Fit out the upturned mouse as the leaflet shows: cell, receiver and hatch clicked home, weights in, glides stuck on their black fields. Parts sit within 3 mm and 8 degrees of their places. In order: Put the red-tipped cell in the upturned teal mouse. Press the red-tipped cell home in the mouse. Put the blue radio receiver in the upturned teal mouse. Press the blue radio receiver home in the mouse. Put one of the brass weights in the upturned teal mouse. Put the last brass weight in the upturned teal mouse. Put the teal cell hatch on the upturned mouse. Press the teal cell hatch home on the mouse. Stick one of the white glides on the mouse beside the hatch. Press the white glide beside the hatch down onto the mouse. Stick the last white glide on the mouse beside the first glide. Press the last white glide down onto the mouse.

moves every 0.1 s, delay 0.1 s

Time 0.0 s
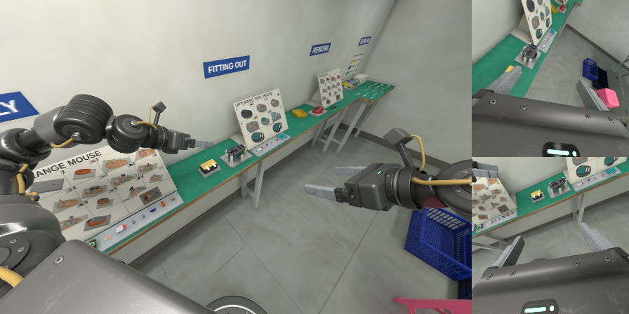C541 R554578315456563564585506552110e635506246 L468584365562552559576479439110e366561316

hold
B504500503
B513500510
B526500521
L500502504 B539501532
B551502541
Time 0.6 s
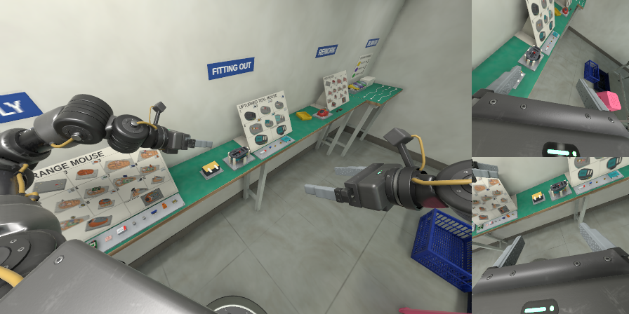C541 R554577315456562565585506552110e635506244 L468583365562551560576479439110e367561317

R499502505 B558502546
L499501501 B564503550
B566503552
B564503551
B560503547
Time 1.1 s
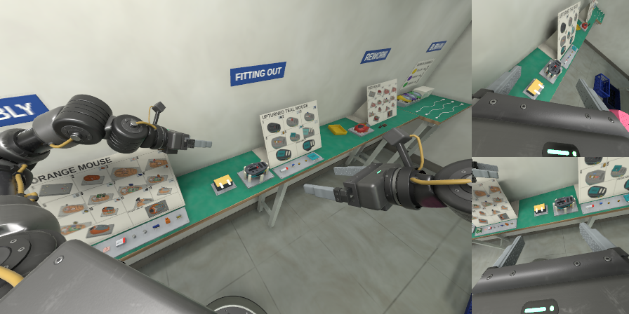C541 R553578315456563564585506552110e634505241 L468584365562552559576479439110e366561315

B553502542
B544502533
B531501524
L500498497 B518501514
R500498495 L501497496
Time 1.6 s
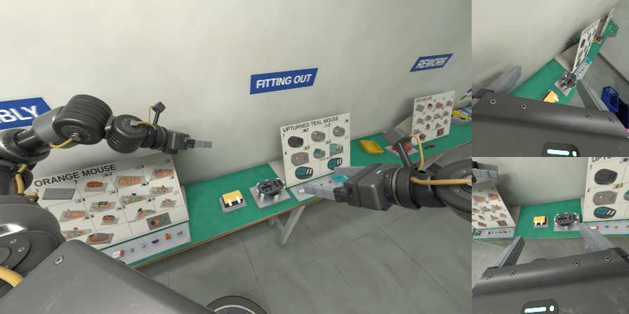C541 R553578315456563564585506552110e634505243 L468584364562552559576479439110e366561314

hold
hold
hold
hold
hold
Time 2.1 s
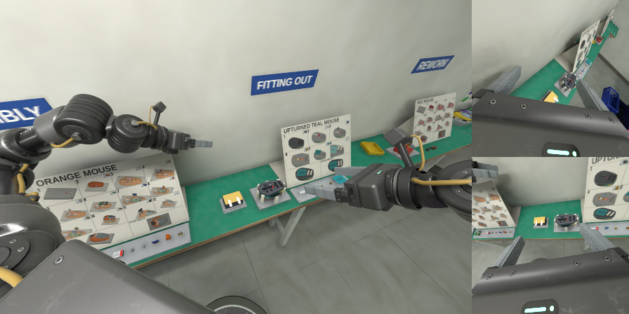C541 R554578315456563564585506552110e635506246 L468584365562552559576479439110e366561316

R500500500
R500500502
R499502506501499500500e504510506
R498504512502499501500e507517510
R499505516503499501500e508522512
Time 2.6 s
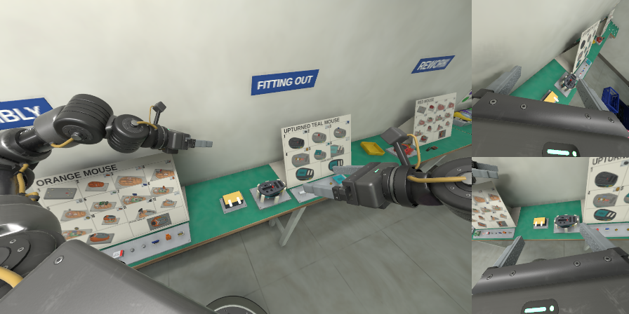C541 R553578317455562565585506553110e636507247 L469584365562552559576479439110e366561317

R500506519503499501500e510526513
R501508521503499502500e510532514
R503511524503500502500e512537514
R505514526504501502500e511542514
R509517528504501501500e511547512
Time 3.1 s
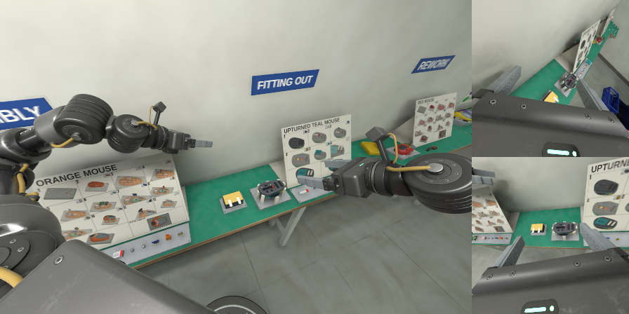C541 R554583327453558567584505554110e640521254 L469584365562552559576479439110e366561316

R513520527503502501500e510550509
R518524527502504501500e509551506
R521527525502505500500e508550502
R525531523501506499500e507552500
R528535519500506499500e506551494
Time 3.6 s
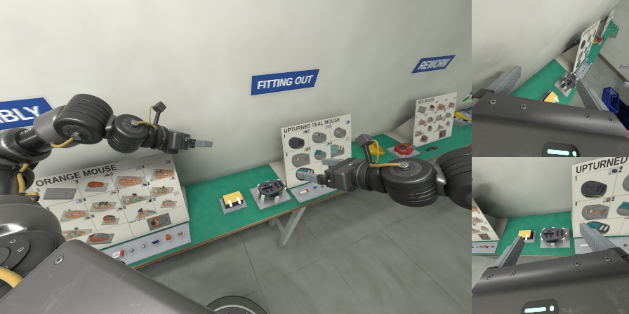C541 R562594341457554572587503550110e645545258 L468584365562552559576479439110e366561316

R530538515499507498500e504549492
R531539511498507498500e504544489
R531538508497507497500e502539489
R529536504497506497500e501534488
R526534501497505497500e501528488
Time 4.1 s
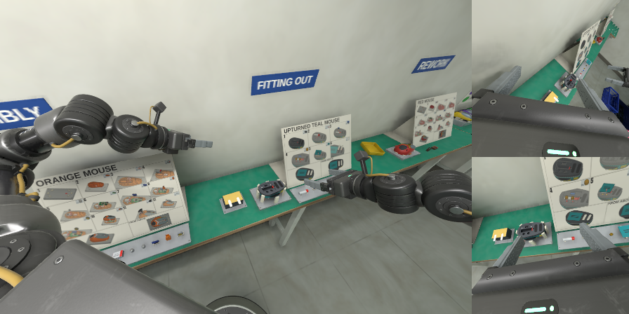C541 R577613347467558574592502540110e647569254 L468584365562552559576479439110e366561316

R523530499497504498500e500525488
R518524498498504498500e500519490
R512517498498503499500e499513494
R507510499e500507496
R503504500e500503498
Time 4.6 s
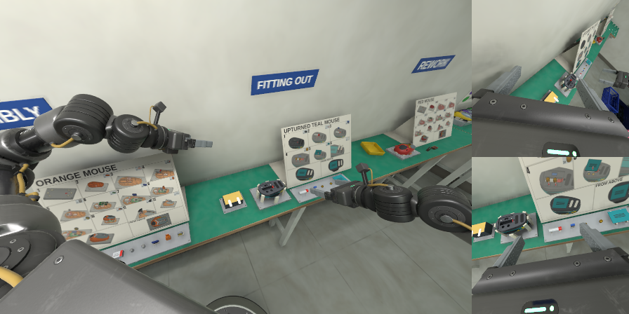C541 R586626347473563573594501534110e647581249 L469584365562552559576479439110e366561316

R501500500500500499500
hold
hold
hold
R498509506500500500460
R495520513500500500460
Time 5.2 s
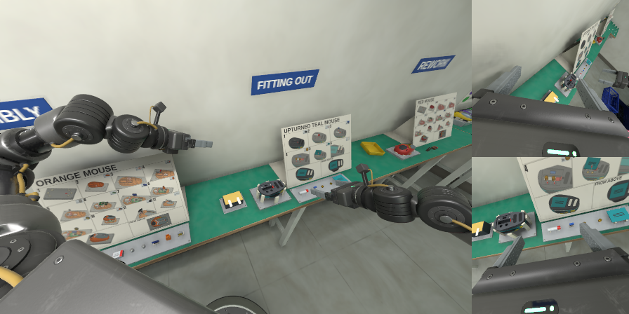C541 R587626347474563573594500534110e647581249 L469584365562552559576479439110e366561316

R492532520500500500460
R491539525500501500472
R491541526
R491538524
R494528518
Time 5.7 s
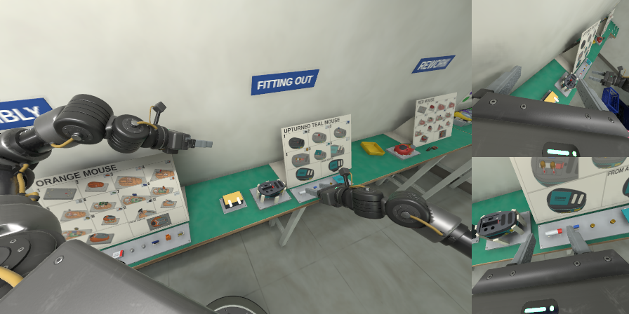C541 R583642357474563573594500533062e640591256 L468584365562552559576479439110e366561316

R496518512
R498509506
hold
hold
hold
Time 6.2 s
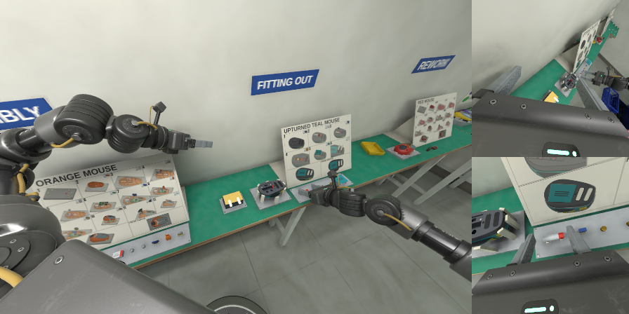C541 R581651363474563573594500533062e634596260 L469584365562552559576479439110e366561316

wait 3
R501500500
hold
hold
R500499499
hold
hold
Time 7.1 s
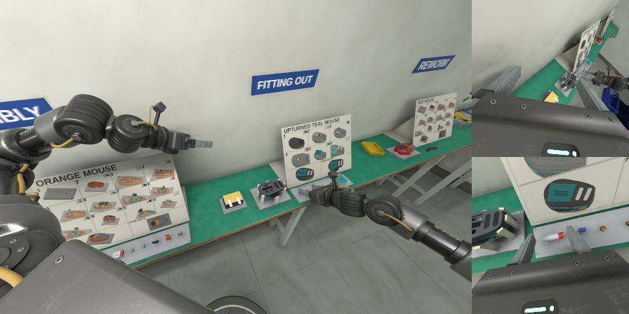C541 R581650362474563573594500533062e635596260 L469584365562552559576479439110e366561316

R500506503
R500511506
R499514506
R499511506
R498508503
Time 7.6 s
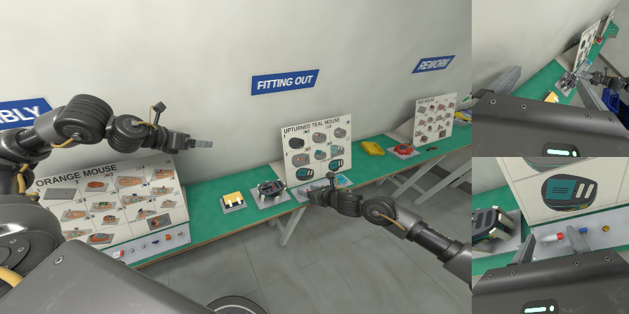C541 R581655365474563573594500533062e632598261 L468584365562552559576479439110e366561316

R499504502
hold
hold
R500500500
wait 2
R500500500500500500460
R500500500500500500460
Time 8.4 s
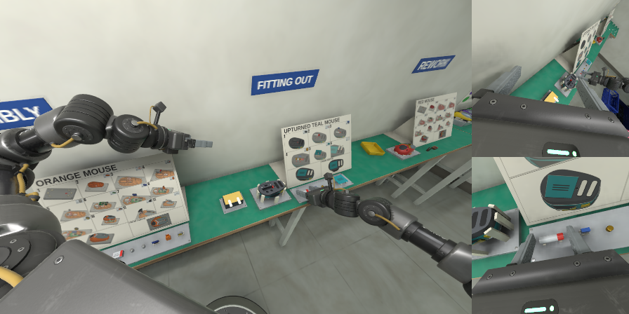C541 R581656365474563573594500533062e632599262 L469584365562552559576479439110e366561316

R500500500500500500460
R500500500500500500490
R500498500500500500490
R500493500500500500490
R501486500
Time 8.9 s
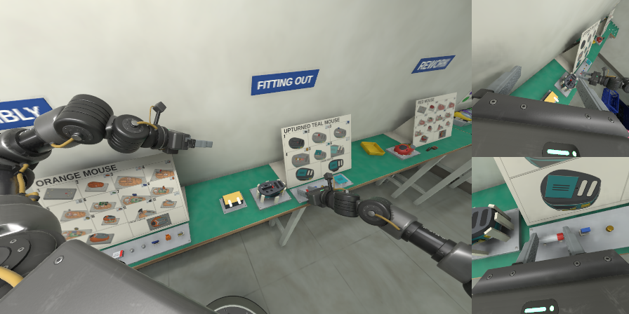C541 R581656365474563573594500533049e632599262 L469584365562552559576479439110e366561316

R501479500
R496472499500499500500
R488463499
R476465498
R464475497
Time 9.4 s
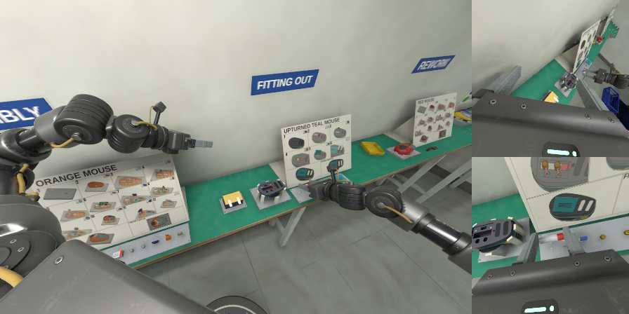C541 R578642365474563573594500534049e634593263 L468584365562552559576479439110e366561316

R454489496
R450497497
R450502496
R451504496
R452503496
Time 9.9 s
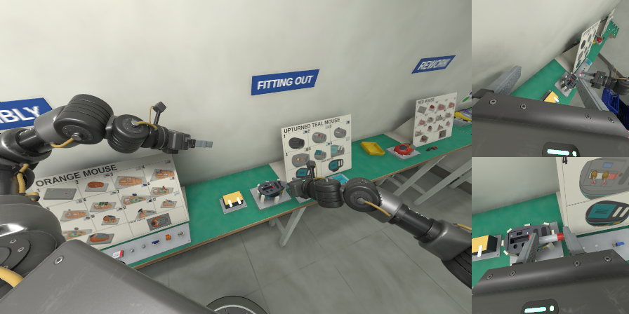C541 R552639363474563573594500534049e623595274 L469584365562552559576479439110e366561316

R455503496
R464502496e478504516
R474502497
R485500499
hold
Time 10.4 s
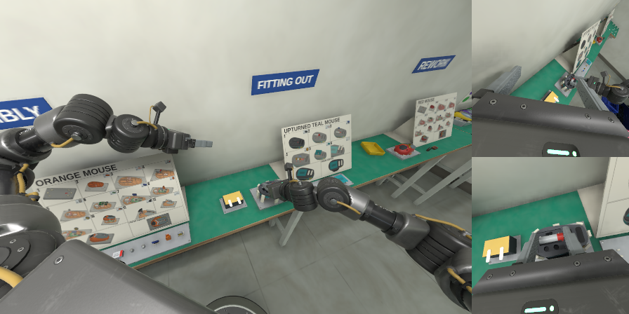C541 R537640362474563573594500534049e614597281 L469584365562552559576479439110e367561316

hold
hold
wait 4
R500503499
R500507499500501500500
R501508499
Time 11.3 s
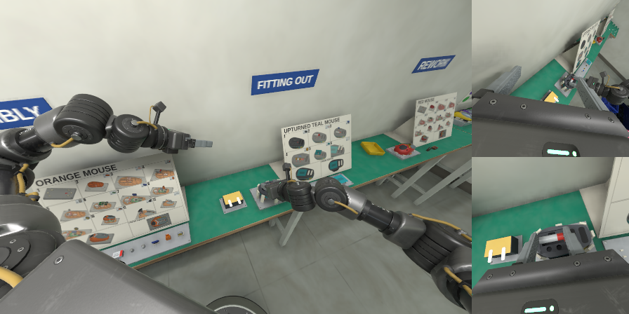C541 R536640362474563573594500534049e613597281 L469584365562552559576479439110e366561316

R500507500
R501505500
R500504500
R500503500
R500502500
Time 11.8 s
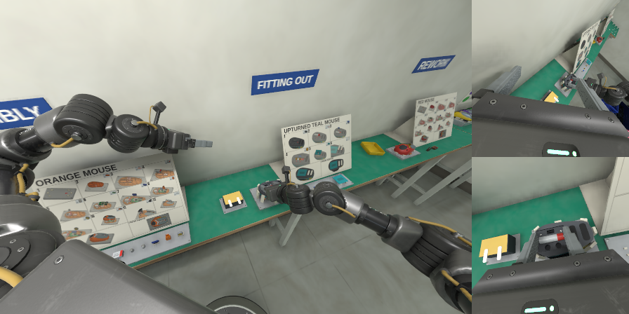C541 R536644362474563573594500533049e613599280 L469584365562552559576479439110e366561316

hold
hold
hold
R500500500500500500510
R500500500500500500506
hold
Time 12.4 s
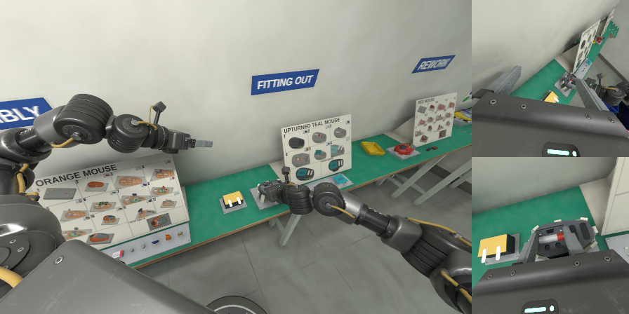C541 R536644362474563573594500533050e613600280 L469584365562552559576479439110e366561316

hold
R500498500
R500495500
R496492498
R490493496
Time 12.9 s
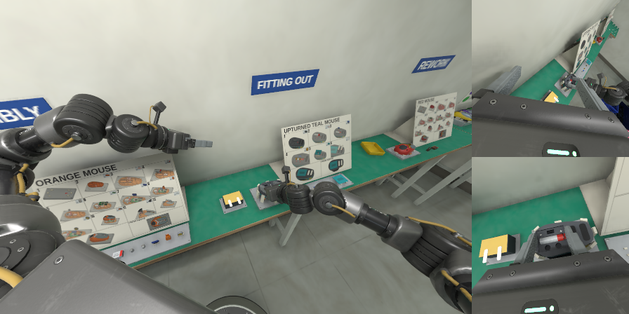C541 R535642361474563573594500533055e612599281 L469584365562552559576479439110e366561316

R484497494
R482501494
R485505495
R493507497
R498508499
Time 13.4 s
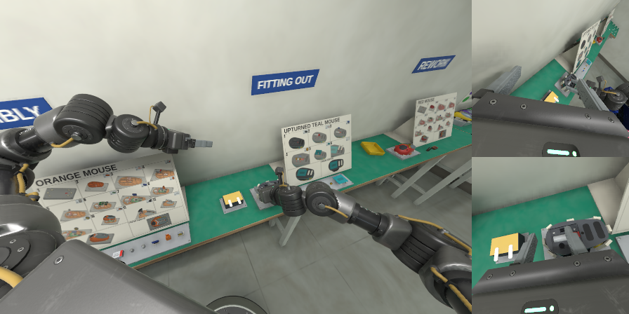C541 R529643359474563573594500533055e609600283 L469584365562552559576479439110e367561316

R501508500
R501507500
R500508499
R500506500
hold
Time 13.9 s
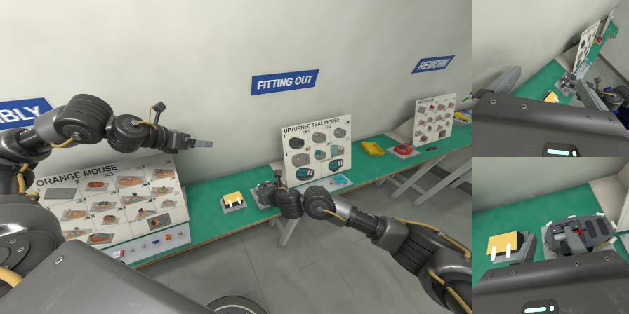C541 R529645359475563574594499533055e608602282 L469584365562552559576479439110e366561317

R500502500
R500499500
R500494500
R500489501
R500488500
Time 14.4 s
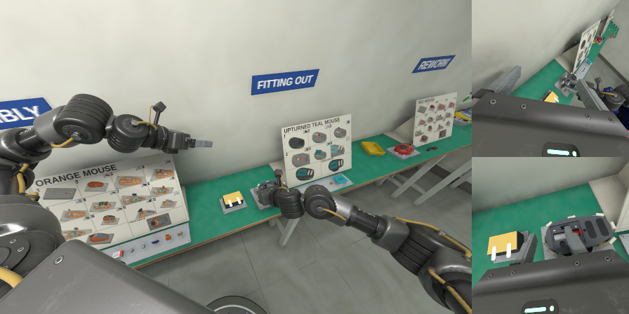C541 R529644359475563573594500533055e608601282 L468584365562552559576479439110e366561316

hold
hold
hold
R509495502500500500470
R519491503
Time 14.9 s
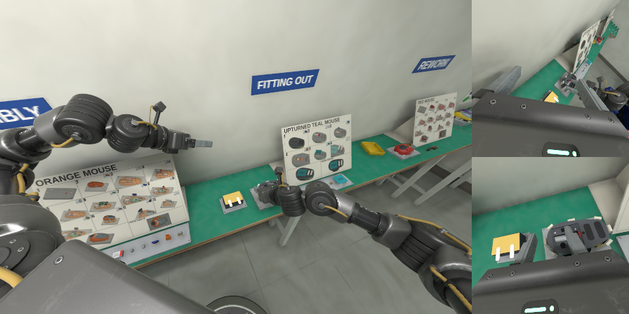C541 R529642359474563573594500533055e608600283 L469584365562552559576479439110e366561316

R535491505501500500500
R546495506
R555497508
R554498508
R555499508
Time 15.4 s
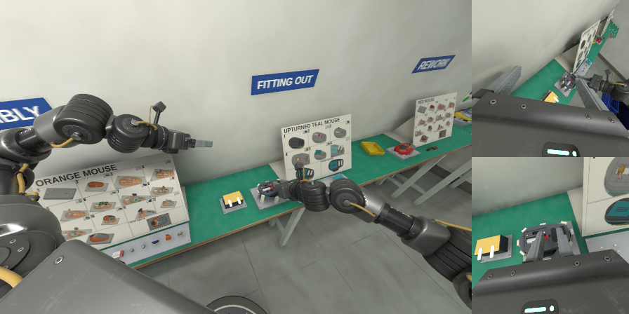C541 R552638363474562574594500533025e623595274 L468584365562552559576479439110e366561316

R554501508
R555503508
R554506508501500501500
R554509508
R552513507
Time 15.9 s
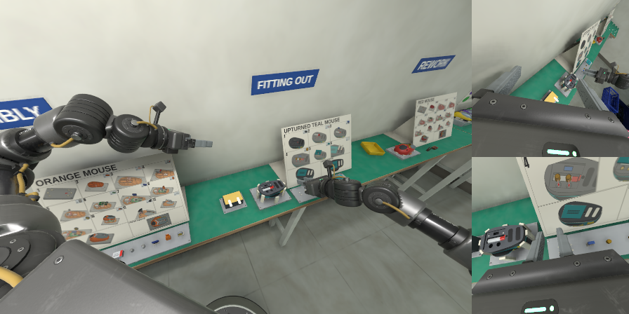C541 R576640366474562574594500533025e633592266 L469584365562552559576479439110e366561316

R548515506
R541517505
R528516504
R515514502
R505508501
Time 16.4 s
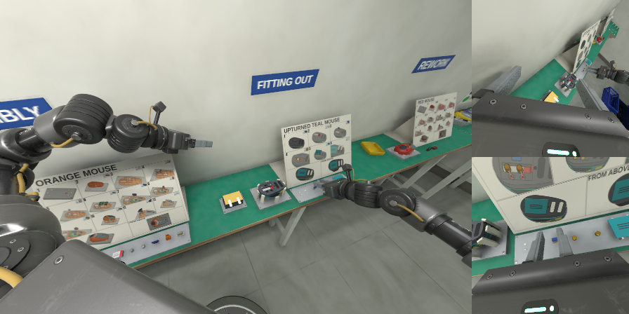C541 R597648369474562574594500533025e636592260 L468584365562552559576479439110e366561316

R501503500
hold
hold
R499505502
R498511504
R498514504
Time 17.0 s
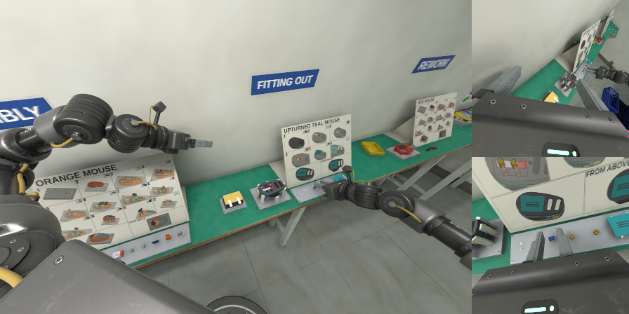C541 R597650370474562574594500533025e635594260 L469584365562552559576479439110e366561316

R499512503
R500507502
R499504501
R499502501
hold
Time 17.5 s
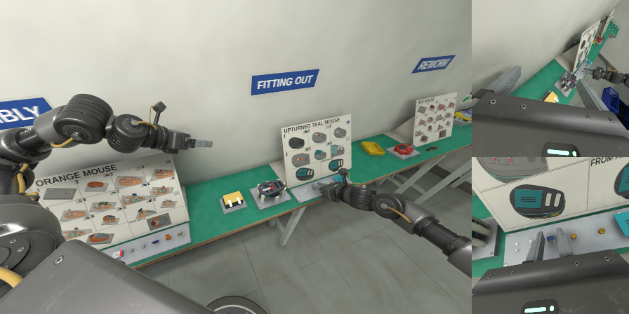C541 R596655371474562574594500533025e634596262 L469584365562552559576479439110e366561316

R500500500
hold
hold
R500500500500499500475
hold
hold
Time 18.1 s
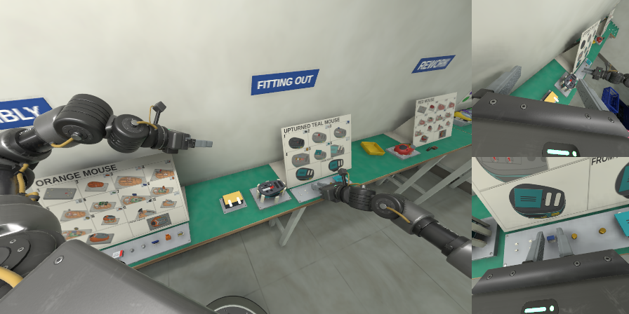C541 R596655371474562574594500534020e634596262 L469584365562552559576479439110e366561316

hold
R500496500
R500490500
R497483500
R492478499
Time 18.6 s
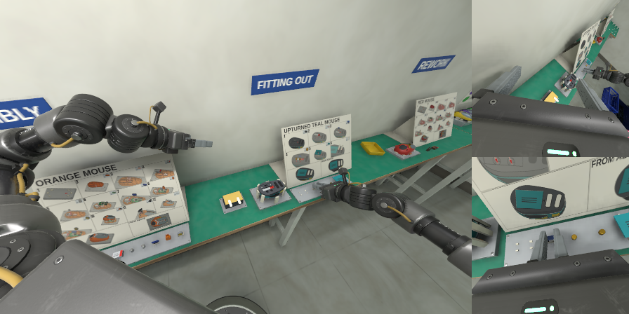C541 R596653371473562574594500534014e634594261 L469584365562552559576479439110e366561316

R480476498
R464476497
R450478496
R444481495
R442485495
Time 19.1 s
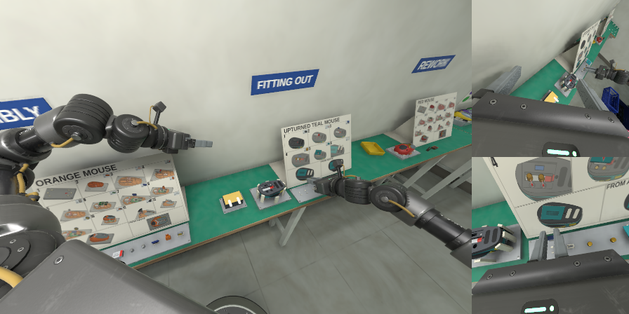C541 R583642370473562574594500534014e634592264 L468584365562552559576479439110e366561316

R442489495
R442494495
R441498495e472505525
R444502495
R447503496
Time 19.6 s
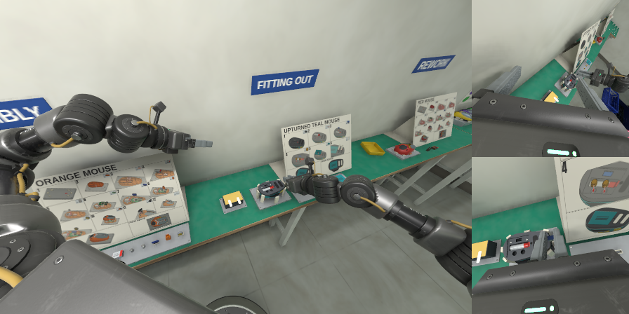C541 R554638367473562574594500534014e623594275 L469584365562552559576479439110e366561316

R457505496
R470503497
R483502498
hold
hold
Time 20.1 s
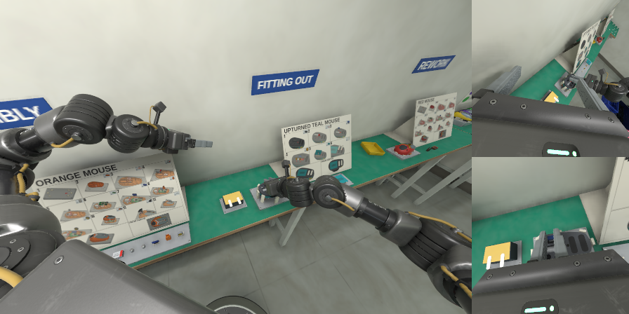C541 R534639366473562574594500534014e611598283 L469584365562552559576479439110e366561316

hold
hold
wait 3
R500504500499499500500
R500509500499498499500
R499511499
